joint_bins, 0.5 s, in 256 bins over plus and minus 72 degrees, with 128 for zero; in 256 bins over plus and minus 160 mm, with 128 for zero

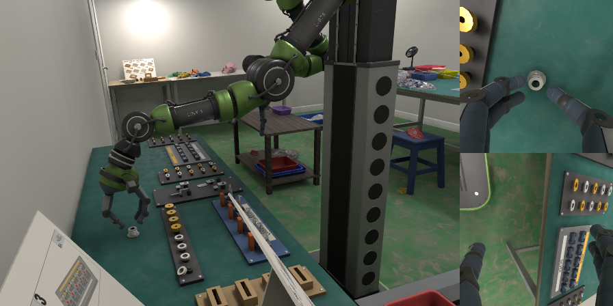R joints -8 -46 143 0 -109 0, 226 -201 122, 47 6 -88, 87 12 47, 126, tips 0 -75 146, 12 74 147, -12 74 147. L joints -3 34 49 -13 -48 -158, 711 199 38, -7 -1 -100, 97 22 -7, 26, tips 0 22 146, 12 -21 147, -12 -22 146. Torso joints 702. Base. Camera 707 1006 450, -30 -90 -31, -94 33 -6

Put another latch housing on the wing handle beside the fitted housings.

128 128 128 128 128 128 255 128 128 128 128 128 128 128 128 128 128 128 128 128 128 128 53 128 128 128 128 128 128 128 128 128 128 128 128 128
